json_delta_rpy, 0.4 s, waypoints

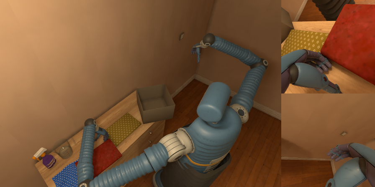R 568 -361 546, 0 0 -100, 94 -34 0, 116, tips 15 -27 139, 23 111 142, 6 111 142, -11 112 137. L 504 608 46, 6 33 -94, 15 93 34, 75, tips 16 4 142, 22 -87 142, 5 -85 142, -10 -88 137. Camera -313 597 1335, 64 -31 -71, -45 -89 -2

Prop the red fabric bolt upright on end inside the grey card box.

{"right": {"position": {"x": -0.3, "y": 0.3, "z": 0.2}}, "left": {"position": {"x": -51.1, "y": -10.2, "z": -7.2}, "rotation": {"roll": 0.3, "pitch": 0.2, "yaw": -1.3}, "grip": 0.66, "thumb": {"thumb_x": -0.2, "thumb_y": 0.6, "thumb_z": -0.4}, "index": {"index_x": 1.0, "index_y": 0.0, "index_z": 1.0}, "middle": {"middle_x": 1.2, "middle_y": -2.5, "middle_z": 1.0}, "ring": {"ring_x": 0.0, "ring_y": 0.5, "ring_z": 0.0}}}
